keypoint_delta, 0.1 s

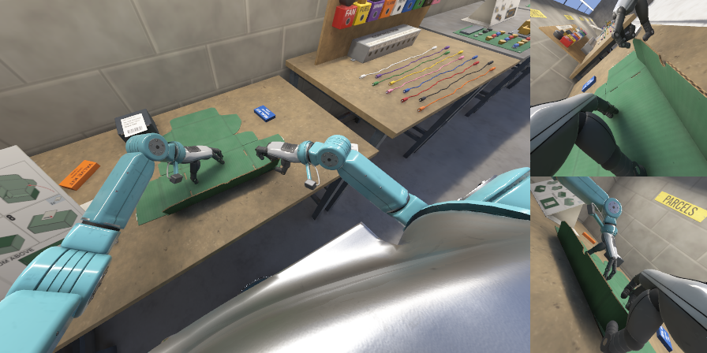R 11 466 362, -34 92 19, -81 -39 44, 30, tips 16 16 107, 16 77 107, 6 44 74. L -201 508 368, 1 100 2, -67 2 -74, 96, tips 17 9 122, 21 -106 124, 4 -108 125. Base. Head -28 56. Camera 523, 0 83 56, 100 0 0

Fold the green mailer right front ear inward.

R508503518500502494490498491t500500500i500500500m500500500 L496518497506497502493502486t497498500i500500500m502514502 B500500500
